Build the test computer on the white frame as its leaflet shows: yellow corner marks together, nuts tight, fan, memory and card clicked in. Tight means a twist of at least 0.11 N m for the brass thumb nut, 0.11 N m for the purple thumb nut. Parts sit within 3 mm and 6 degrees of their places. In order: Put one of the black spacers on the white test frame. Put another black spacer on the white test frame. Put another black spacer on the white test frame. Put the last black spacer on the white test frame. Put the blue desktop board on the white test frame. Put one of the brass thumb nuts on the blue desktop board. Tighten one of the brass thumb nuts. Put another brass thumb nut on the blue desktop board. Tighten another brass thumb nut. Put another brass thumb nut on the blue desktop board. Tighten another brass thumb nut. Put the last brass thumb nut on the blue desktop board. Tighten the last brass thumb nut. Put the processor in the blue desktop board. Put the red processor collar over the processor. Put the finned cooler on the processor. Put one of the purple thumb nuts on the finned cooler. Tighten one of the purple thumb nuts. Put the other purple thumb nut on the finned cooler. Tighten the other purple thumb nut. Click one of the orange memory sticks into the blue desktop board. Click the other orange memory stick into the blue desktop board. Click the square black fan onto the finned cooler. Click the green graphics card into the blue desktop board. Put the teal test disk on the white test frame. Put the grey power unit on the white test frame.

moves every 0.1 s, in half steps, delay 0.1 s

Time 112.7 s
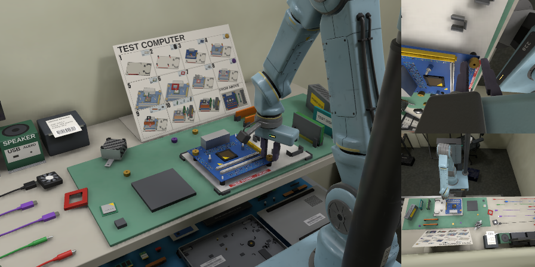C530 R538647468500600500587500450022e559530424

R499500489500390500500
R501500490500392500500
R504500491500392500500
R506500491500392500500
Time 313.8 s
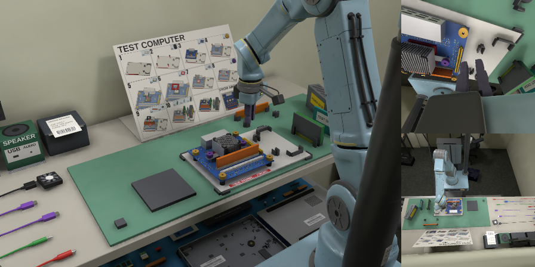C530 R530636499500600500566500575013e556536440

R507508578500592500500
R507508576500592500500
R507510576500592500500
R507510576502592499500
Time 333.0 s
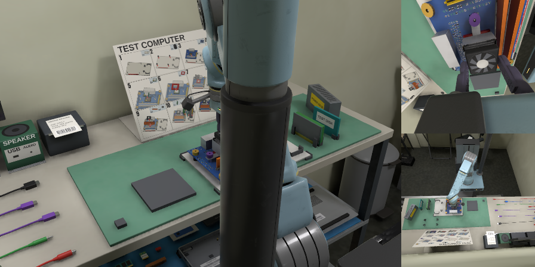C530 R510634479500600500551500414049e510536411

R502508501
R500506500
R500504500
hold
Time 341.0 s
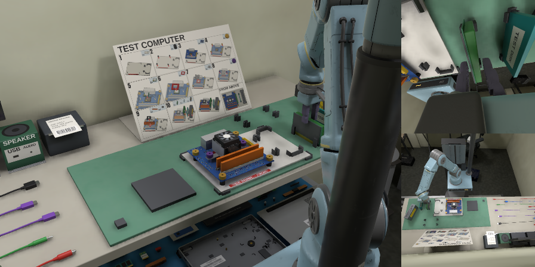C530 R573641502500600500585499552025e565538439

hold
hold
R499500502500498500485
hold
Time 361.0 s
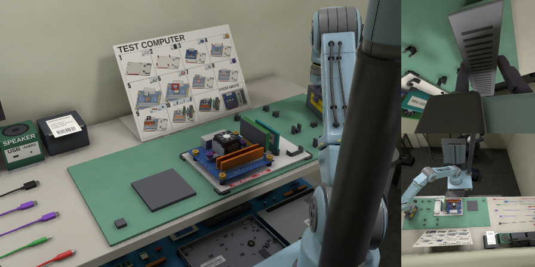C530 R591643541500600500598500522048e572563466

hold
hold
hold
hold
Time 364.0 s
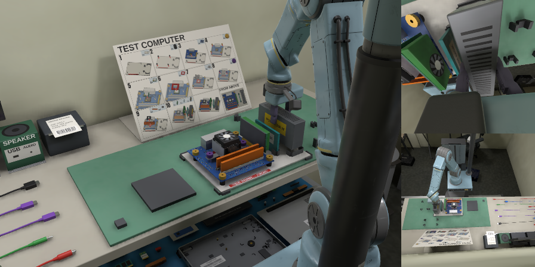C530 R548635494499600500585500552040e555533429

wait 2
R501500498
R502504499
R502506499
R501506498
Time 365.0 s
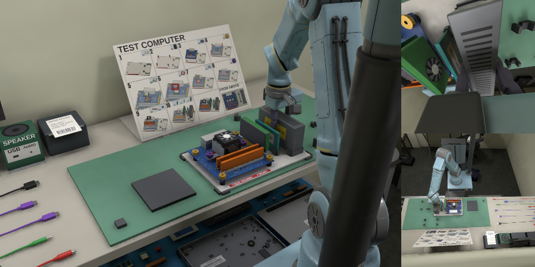C530 R548639494499600500585500552040e555534431

R500506500
R501504498
R501500498
hold
hold
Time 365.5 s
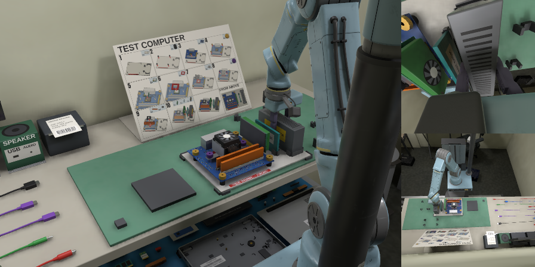C530 R548640494500600501585499553040e555534432

R501504498500500500510
R501502498500500500506
R500500500
R498498499
hold
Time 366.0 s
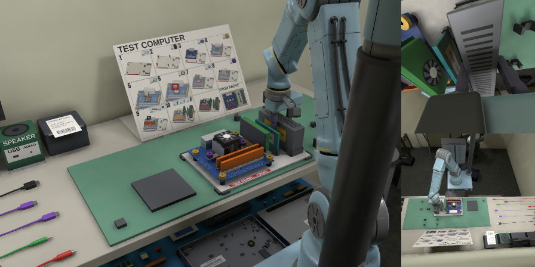C530 R548641494500600501585500553046e555534432

hold
hold
R500490500
R500478500
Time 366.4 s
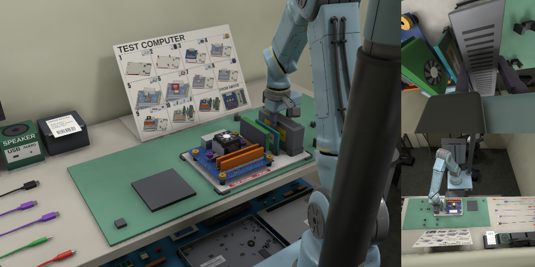C530 R548640493500600501585500553046e555534432

R500462500
R502448501500500500526
R518424501
R536404503
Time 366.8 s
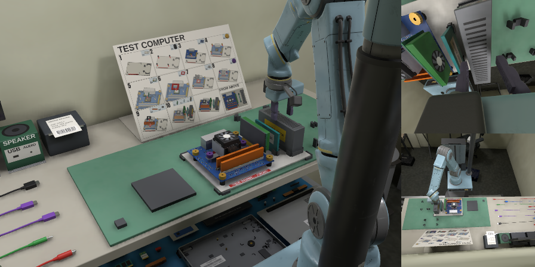C530 R549630494500600501585499553050e556532427

R545396503
R538404504
R528428503
R520450503
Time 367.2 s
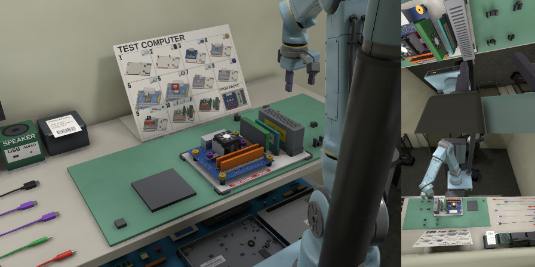C530 R557609494500600501585499552072e559528418

R510476501
hold
hold
R500500500
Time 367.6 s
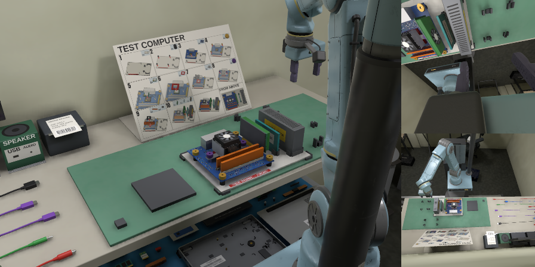C530 R559604495500600501585499553072e560528416

hold
hold
hold
hold
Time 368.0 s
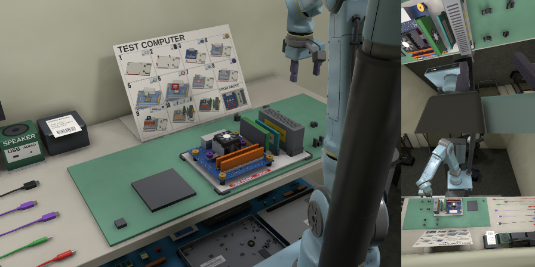C530 R559604495500600501585499553072e560528416

hold
hold
hold
hold
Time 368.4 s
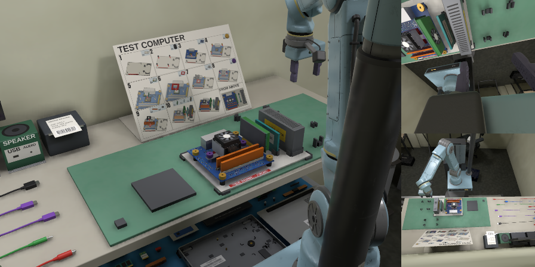C530 R559604495500600501585499553072e560528416

done
